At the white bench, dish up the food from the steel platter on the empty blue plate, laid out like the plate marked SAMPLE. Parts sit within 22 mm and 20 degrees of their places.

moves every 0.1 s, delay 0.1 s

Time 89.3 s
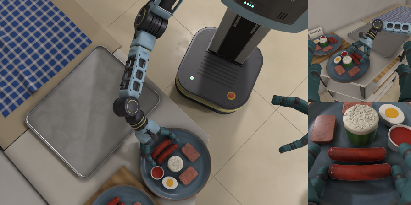C577 R507767269555561442428500431103t519440631i519559631m481555633r481446633e497729375 L583691281403525494496505600111t519566631i519434631m481434631r481566631e674731321

Rm500503499r500495499
R501499501m500503499r500495498
R500489501m500503499r500495498
R499477502m500503499
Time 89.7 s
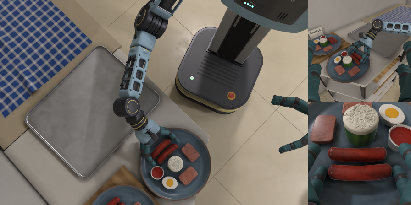C577 R507767269555561442428500431103t519440631i519559631m481558632r481441632e497729375 L583691281403525494496505600111t519566631i519434631m481434631r481566631e674731321

R495464507m500502499r500499500
R491458512m500501499r500501500
R487464516
R486475516
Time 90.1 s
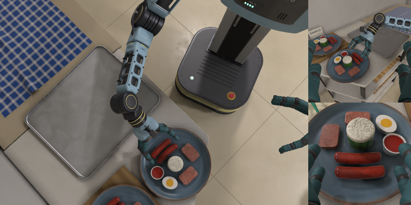C577 R506756271554561442427499431103t519440631i519559631m481560631r481440631e494728377 L583691281403525494496505600111t519566631i519434631m481434631r481566631e674731321

R489487513
hold
hold
hold
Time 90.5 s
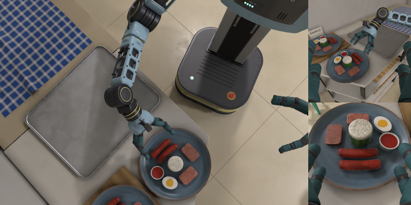C577 R502752275555561442428499431103t519440631i519559631m481560631r481441631e491727381 L583691281403525494496505600111t519566631i519434631m481434631r481566631e674731321

hold
R494494510500503500500t500494500i500506500m500506500r500493500
R488488521500506500500i500507500
R480481536500512500500
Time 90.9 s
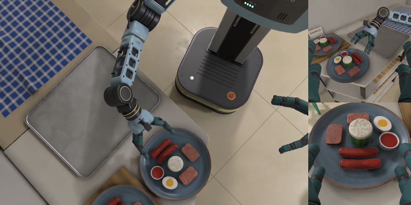C577 R502751276554561442427500432109t519437631i519562631m481563631r481437631e491727381 L583691281403525494496505600111t519566631i519434631m481434631r481566631e674731321

R476476547500516500500i500502500
R472474554500520500500
R471474558500522499500
R471476557500522499500
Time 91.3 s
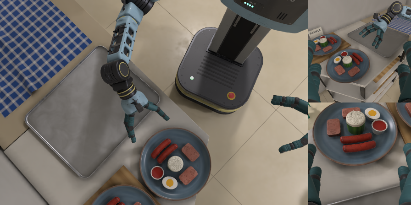C577 R493744290542561433416499446112t519434631i519566631m481566631r481434631e486728397 L583691281403525494496505600111t519566631i519434631m481434631r481566631e674731321

R474479554500519499500
R478484544500514500500
R484488533500510500500e497485538
R490493520
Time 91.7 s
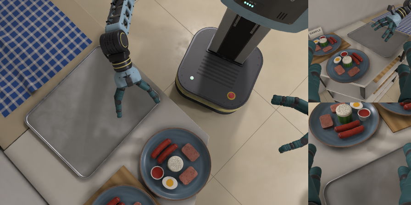C577 R485738306528560425406500465112t519434631i519566631m481566631r481434631e483725418 L583691281403525494496505600111t519566631i519434631m481434631r481566631e674731321

R495496511
hold
hold
hold
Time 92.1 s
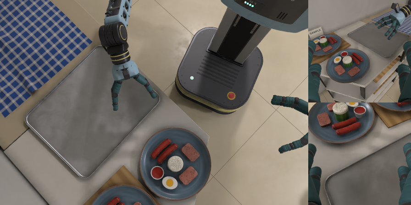C577 R483737309526560424405500468112t519434631i519566631m481566631r481434631e482722424 L583691281403525494496505600111t519566631i519434631m481434631r481566631e674731322

hold
hold
hold
hold
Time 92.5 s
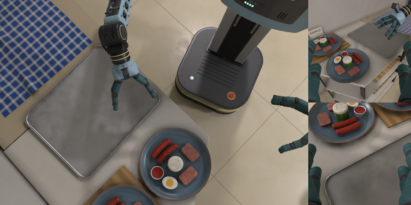C577 R483737309526560424405500468112t519434631i519566631m481566631r481434631e482722424 L583691281403525494496505600111t519566631i519434631m481434631r481566631e674731322

hold
hold
hold
hold
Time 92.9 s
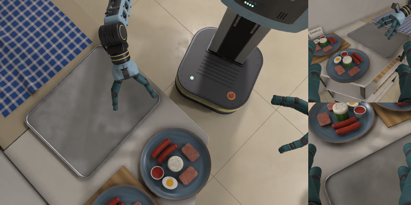C577 R483737309526560424405500468112t519434631i519566631m481566631r481434631e482722424 L583691281403525494496505600111t519566631i519434631m481434631r481566631e674731322

hold
hold
hold
hold
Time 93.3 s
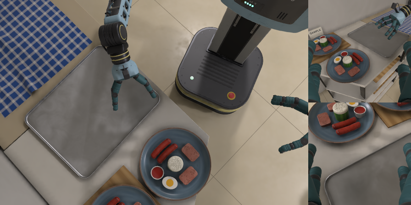C577 R483737309526560424405500468112t519434631i519566631m481566631r481434631e482722424 L583691281403525494496505600111t519566631i519434631m481434631r481566631e674731322

hold
hold
hold
hold
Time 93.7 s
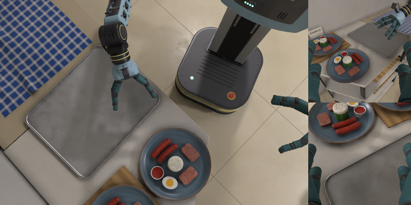C577 R483737309526560424405500468112t519434631i519566631m481566631r481434631e482722424 L583691281403525494496505600111t519566631i519434631m481434631r481566631e674731322

done
